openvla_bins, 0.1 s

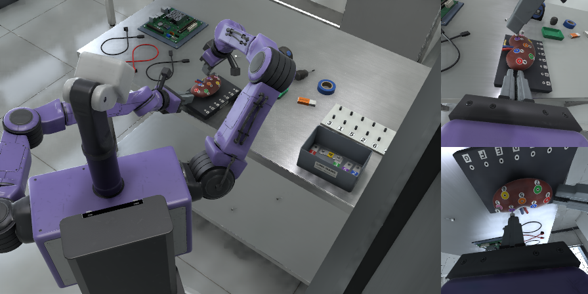R -47 -259 1570, -36 35 86, -66 55 -51, 0. L -108 -164 1549, 58 -14 80, 72 54 -43, 8. Camera 1913, 4 -65 -76

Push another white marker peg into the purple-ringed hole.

128 129 129 128 128 128 0 128 128 128 128 128 128 25
